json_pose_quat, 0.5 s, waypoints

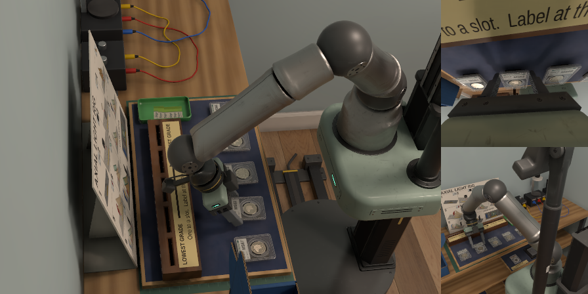R 411 217 858, -50 2 -87, -3 -100 0, 62. Camera 642 1015 2043, -15 -63 -76, -99 14 7
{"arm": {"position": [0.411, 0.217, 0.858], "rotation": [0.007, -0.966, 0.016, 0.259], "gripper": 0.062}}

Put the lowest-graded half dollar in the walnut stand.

{"arm": {"position": [0.411, 0.217, 0.881], "gripper": 0.052}}
